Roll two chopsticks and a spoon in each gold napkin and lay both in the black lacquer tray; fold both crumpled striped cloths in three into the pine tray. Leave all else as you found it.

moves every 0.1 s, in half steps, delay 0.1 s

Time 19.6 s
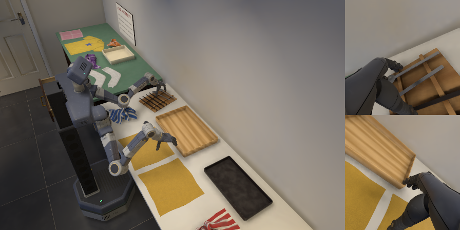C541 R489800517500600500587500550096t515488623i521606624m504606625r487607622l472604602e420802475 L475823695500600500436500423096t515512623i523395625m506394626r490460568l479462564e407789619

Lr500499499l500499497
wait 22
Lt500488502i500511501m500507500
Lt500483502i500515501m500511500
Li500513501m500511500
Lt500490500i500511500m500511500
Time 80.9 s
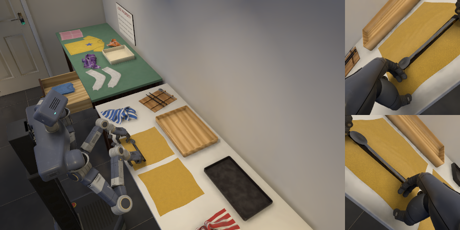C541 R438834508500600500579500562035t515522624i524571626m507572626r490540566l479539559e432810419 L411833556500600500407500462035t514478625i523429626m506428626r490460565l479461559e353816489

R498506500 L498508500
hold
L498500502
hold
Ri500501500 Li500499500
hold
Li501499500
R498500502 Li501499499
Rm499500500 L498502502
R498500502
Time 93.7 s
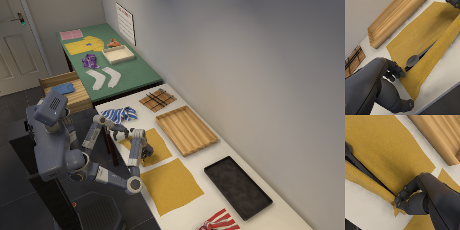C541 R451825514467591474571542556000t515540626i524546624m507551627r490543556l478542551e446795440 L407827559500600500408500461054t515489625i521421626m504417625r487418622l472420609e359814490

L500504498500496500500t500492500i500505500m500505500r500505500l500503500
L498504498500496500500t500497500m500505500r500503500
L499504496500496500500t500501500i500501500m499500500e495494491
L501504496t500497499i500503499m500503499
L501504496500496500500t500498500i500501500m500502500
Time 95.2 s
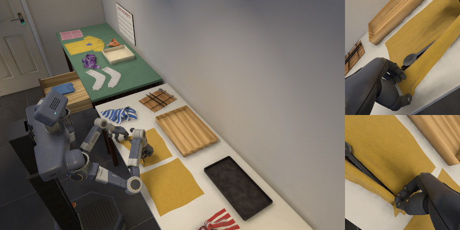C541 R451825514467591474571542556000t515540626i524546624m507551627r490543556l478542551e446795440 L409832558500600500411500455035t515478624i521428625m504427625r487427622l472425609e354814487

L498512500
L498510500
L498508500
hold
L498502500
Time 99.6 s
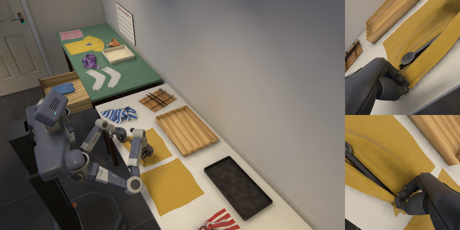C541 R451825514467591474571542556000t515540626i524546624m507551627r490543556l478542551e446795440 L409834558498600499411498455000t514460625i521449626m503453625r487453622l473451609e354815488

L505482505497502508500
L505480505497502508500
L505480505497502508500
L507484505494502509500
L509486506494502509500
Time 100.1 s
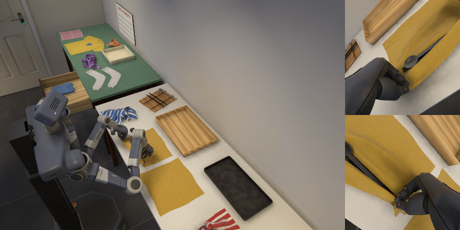C541 R451825514467591474571542556000t515540626i524546624m507551627r490543556l478542551e446795440 L411829559491600496410491456000t514459625i521449626m503453626r487453622l473451609e363811490

L511488506494504509500
L511490508494504511500
L514492511493504515500m502510494
L518492513493504517500
L520492516493502519500
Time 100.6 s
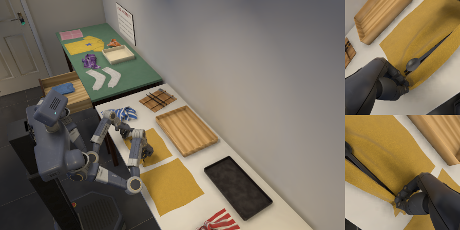C541 R451825514467591474571542556000t515540626i524546624m507551627r490543556l478542551e446795440 L414826561480598491411478460000t514459625i521449626m503453626r487453622l473451609e374805495

L520494514491502519500
L518494513491504517500
L516494513494504513500
L511496508496502510500
L505498505499500506500
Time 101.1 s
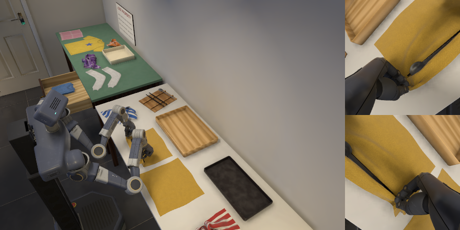C541 R451825514467591474571542556000t515540626i524546624m507551627r490543556l478542551e446795440 L419825564464592485415461465000t514459625i521449626m503453626r487453622l473451609e384799504

L502498502499500504500
hold
hold
hold
R500500500500500502500t502523491i497492497m498488494r500499501l500500501 L499500504
R504500501498500502500t504534484i495487494m497483490 L501502506500500502500
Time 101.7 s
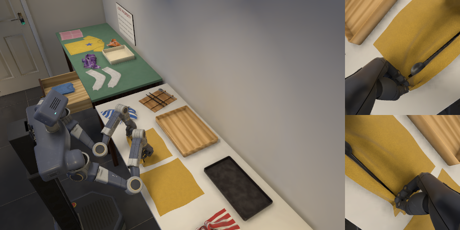C541 R451825514467591474571542556000t515540626i524546624m507551627r490543556l478542551e446795440 L420824565461591484416458466000t514459625i521449626m503453626r487453622l473451609e386798505

R506500503497500504500t505538480i494485492m497481488 L504502511497500504500
R508502503497500504500t505538480 L507502515497500506500e515484517
R511502504495500505500r500501499l501500499 L509502518497500506500
R513502504495500505500 L509502516497500506500
R511504504495500505500l500500499 L509504516497500506500
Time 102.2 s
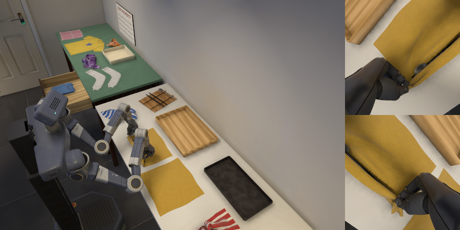C541 R453826515464589471570546555000t513544624i522545624m505552627r490543557l478542552e447794441 L422825568457589483418454467000t514459625i521449626m503453626r487453622l473451609e389795508

R510504504 L510504514499500506500
R511504506497500504500 L510504512499500506500
R511506506497500506500 L510506512497500504500
R511510506495500505500 L510510512497500504500
R513510506495500503500 L510514510499500506500
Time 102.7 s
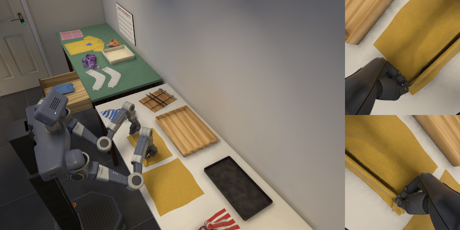C541 R457827516459586468567552553000t513544624i522545624m505552627r490543556l478542551e448793445 L425826571452586481420449468000t514459625i521449626m503453626r487453622l473451609e391793514

R513512506495500503500 L510516510499500506500
R511512506497500504500 L510514510497500506500
R509510506497500504500 L509512510
R510510504 L507512509500500502500
R508508503498500502500 L505510507500500502500
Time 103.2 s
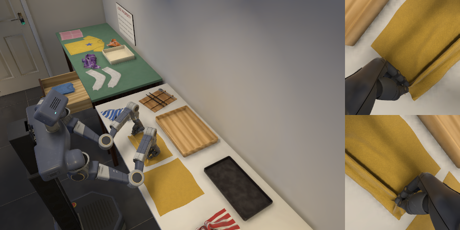C541 R460830518456583465565556551000t513544624i522545624m505552627r490543556l478542551e448792448 L428830574448583479423444469000t514459625i521449626m503453626r487453622l473451609e393792518

L501506504500500502500
R500500500 L500502502
hold
hold
hold
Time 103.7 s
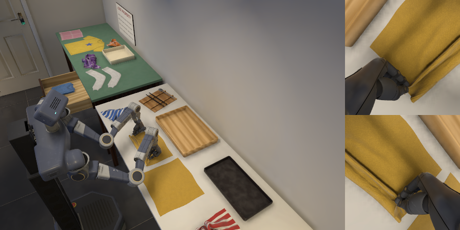C541 R461831519455582465564557551000t513544624i522545624m505552627r490543556l478542551e448791450 L430832575447582478424443469000t514459625i521449626m503453626r487453622l473451609e393792520

hold
hold
R500500498503500496500 L498498502503500496500
R502500500506500491500 L499500504504500490500
R502502500511500486500 L501500504507500483500
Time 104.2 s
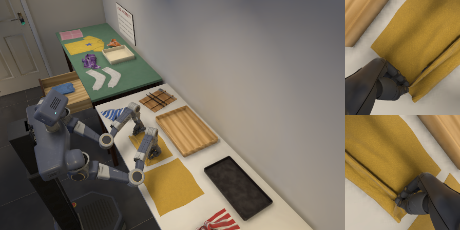C541 R462832519456583466565555552000t513544624i522545624m505552627r490543556l478542551e448792449 L430832575449583479423445469000t514459625i521449626m503453626r487453622l473451609e393793519

R504502501516500480500e497510469 L503502505510500477500
R506502501518502477500 L503504505513500474500
R508504501518502477500 L504504503513500472500e483518471
R508504501518500477500 L503504505511500473500
R506504501516500478500 L505504505510500475500
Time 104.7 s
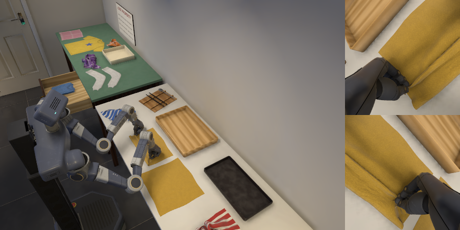C541 R464833520473594479574534558000t513544624i522545624m505552627r490543556l478542551e446795442 L433833576468594487413466464000t514459625i521449626m503453626r487453622l473451609e389797513

R504502503513500484500 L503504505509500481500
R502500500508500489500 L499502504506500487500
R500498500505500493500
hold
hold
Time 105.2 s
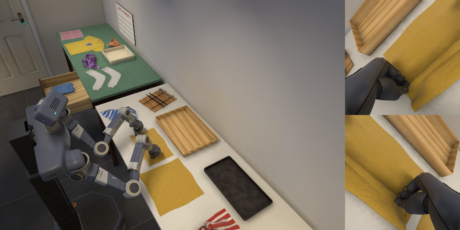C541 R466834521484598487577521561000t513545624i523545624m505552627r490543556l478542551e444799437 L434834577480598492410479463000t514459625i521449626m503453626r487453622l473451609e386801509

R498500498
Rt506532482 Lt506464481i498521490m502510494
Rt505522489i498493497m500488492r500499502l501500501 Lt504474487i499513494m501504496r500496500l499496500
Rt503501497i501508501m501502497r500499504l501498505 Lt502495496i500499498m501491499r500489501l499489501
Rt501486500i501515501m500511498r500496507l500499506 Lt501510500i499488500m501485500r499485500l499486501
Rt499483501i500516500m498512499r500498507l501498507 Lt501514500i499485500m501485500r501491500l500486500
Rm499510501r500499505 Lt501515501i499488500m501489500r500492499l501492499
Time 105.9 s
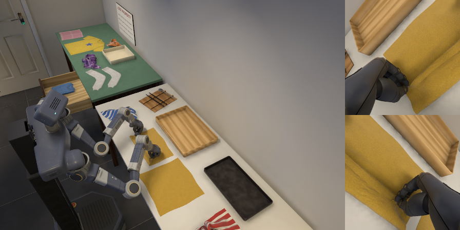C541 R466834521484598487577521561000t514544622i524552625m507555624r490541560l478540555e444800436 L434834577480598492410479463000t514459623i521445625m503444625r487443622l472441610e386801509

Rt500494501r500501503 Lt500506500i500494500m501496500
Ri499504500r500500502l500500501 Li500497500
Ri499503501
hold
hold
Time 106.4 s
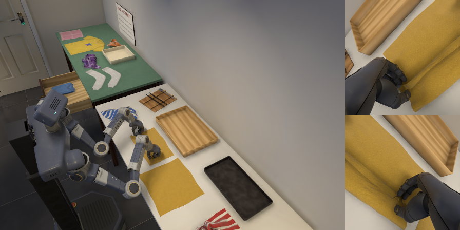C541 R466834521484598487577520561021t515529625i523565625m506565625r490540566l479539560e444800436 L434834577480598492410479463021t515471624i521435625m504435625r487435621l472433609e386801509

Li500499501
L500500500500500498500
R500496500 L500496500i501499501
R502490502503500496500i501501500 L500490502501500496500
R504482503503500494500 L503482505503500494500
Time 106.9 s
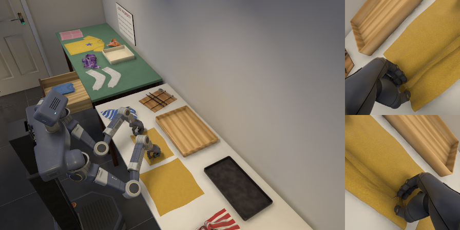C541 R466833521484598487577520561021t515529625i523565626m506565625r490540566l479539560e444799436 L434834577481598493409480463021t515471624i521435625m504435625r487435621l472433609e386801509

R504476503505500493500i500499500 L503476505503500492500i500501500
R503474505505500493500i500499500 L504474503504500490500
R503476505505500493500 L504476503504500490500
R504480503505500493500 L504482503503500492500
R502486502 L501486504
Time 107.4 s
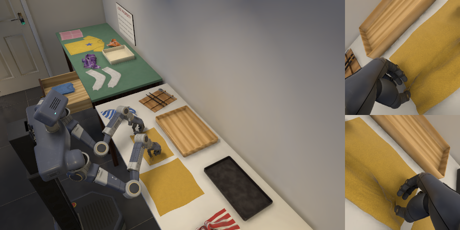C541 R468828522490599492578513561021t515529625i524565626m506565625r490540566l479539560e444798436 L436828578488599496408487463021t515471624i521435626m504435625r487435621l472433609e386800509

R500492502502500498500 L500492502500500498500
hold
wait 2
Rt500499500i500502500
Rt500490501i500512502m500506501r500499505l500499501
Rt500476502i499526502m500520503r499501524l501497513
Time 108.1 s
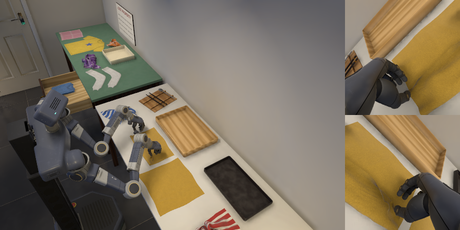C541 R468826523492599494578510561021t515529625i524565626m506565625r490540566l479539560e444798435 L437827579490599496408489462021t515471624i521435626m504435625r487435621l472433609e386800509

Rt500465499i498534499m499528502r496528550l499509538
Rt500469497i497525497m498529500r496561548l494542546
Ri498515497m498522498r498560528l491563528
Rm499514497r501534505l495550506
Rt500497499i500503499r501515498l499525494
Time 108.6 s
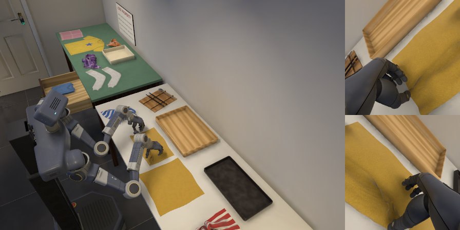C541 R468826523492599494578510561096t515491624i521603625m504600627r486591624l473576610e444798435 L437827579490599496408489462021t515471624i521435626m504435625r487435621l472433609e386800509

Rr500508498l501509496
Rr500506499l500506497
hold
hold
R500498500t500512501i500489501m500492500r500493500l500494503 L500500502t500507500i500493499m500493500r500492500l500492500
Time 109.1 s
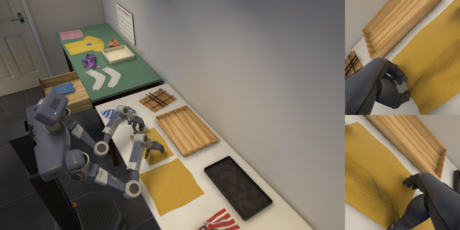C541 R468826523492599494578510561096t515488623i521606624m504607625r487607621l472603603e444798435 L437827579490599496408489462021t515471624i521435626m504435625r487435621l472433609e386800509

R504498501t500518501i500484501m500487500r500488500l500491505 L504500503500500498500
R508500503500502498500t500516501i500486500m500487500r500488500l500490505e504492501 L507500505i500494500
R511500504t500514500i500488500m500487500r500488500l500489503 L511500506500498498500
R518500503500502498500t500513500i500487500m500488500r500488500l500489502 L517500509501496496500
R522500504503502496500t500512500i500487500m500488500r500488500l500488500 L521500510e509490506
